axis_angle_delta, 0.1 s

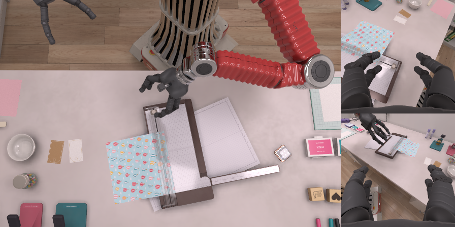R 523 -44 252, 14 83 -54, 99 -15 3, 126, tips 18 -74 147, 18 74 147, -18 74 147, -18 -74 147. L 494 287 170, 65 -21 -73, -24 -97 7, 78, tips 18 47 147, 18 -47 147, -18 -47 147, -18 47 147. Camera 599 467 1035, -13 -12 -98, -71 71 0

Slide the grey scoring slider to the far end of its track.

right position: 0.0 0.0 0.0
left position: -0.5 0.2 1.1; rotation: -0.54 0.79 -0.29 0.2; gripper: 7.9; thumb: 0.0 0.0 0.0; index: 0.0 0.0 0.0; middle: 0.0 -0.1 0.0; ring: 0.0 0.1 0.0
